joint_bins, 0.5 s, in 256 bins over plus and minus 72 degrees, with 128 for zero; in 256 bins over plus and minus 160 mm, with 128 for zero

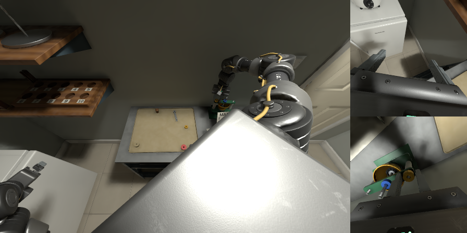R joints 55 77 -78 67 -67 1 135, 375 -693 172, 0 0 -100, 82 57 0, 35. L joints 12 1 11 135 -27 -102 29, 512 323 337, 69 21 -69, 29 -96 0, 110. Torso joints 944. Base. Head -41 54. Camera 106 -48 811, 45 -38 -81, -65 -76 0

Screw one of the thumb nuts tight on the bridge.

140 128 111 129 132 132 34 81 128 128 128 128 128 128 128 255 127 128 128 128 128 128
